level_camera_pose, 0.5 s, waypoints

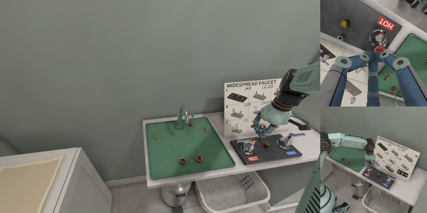R 445 456 379, 1 100 1, -99 1 -10, 0, tips 0 -8 147, 6 3 147, -7 3 147. Base. Camera 604, 0 63 78, 100 0 0
R611614345501600501401501490000t500500500i500500500m500500500 B500500500

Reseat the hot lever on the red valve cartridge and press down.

R608619344500600500401500485000t500504498i495498497m505497497
